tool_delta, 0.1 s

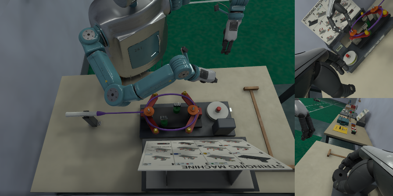R 198 701 466, 10 91 39, 97 1 -26, 28, tips 15 26 124, 24 69 125, 6 69 125. L 327 707 649, 0 100 0, 15 0 99, 37, tips 15 -21 124, 24 -72 125, 6 -73 125. Base. Camera 972, -8 88 47, 100 9 0

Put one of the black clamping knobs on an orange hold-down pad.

R491511538506500486485t501519494i499490498m500492497 L500500500500500500501t500500500m500500500 B500500500
